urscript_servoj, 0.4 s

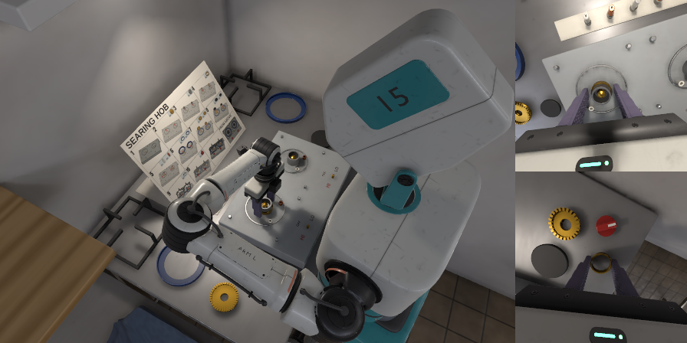R joints 107 101 -120 122 -100 80 88, 291 -456 20, 0 1 -100, -91 -41 0, 47. L joints 102 11 -108 103 -81 73 -90, 377 -6 73, 0 0 -100, 2 -100 0, 58. Torso joints 384. Base. Camera 53 452 1032, 35 -46 -81, -80 -60 -1
servoj([1.8600, 1.7703, -2.1020, 2.1213, -1.7462, 1.3890, 1.5346]) # right
rq_move(161) # right
servoj([1.7887, 0.1888, -1.8807, 1.8026, -1.4172, 1.2657, -1.5637]) # left
rq_move(139) # left
set_torso([0.384])
set_base([0.000, 0.000, 0.0000])

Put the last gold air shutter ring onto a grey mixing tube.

servoj([1.9088, 1.6941, -2.0351, 2.1808, -1.6744, 1.4860, 1.6750]) # right
rq_move(181) # right
servoj([1.8997, 0.2144, -1.7755, 1.7839, -1.2812, 1.3820, -1.6265]) # left
rq_move(207) # left
set_base([0.000, 0.000, -0.0001])
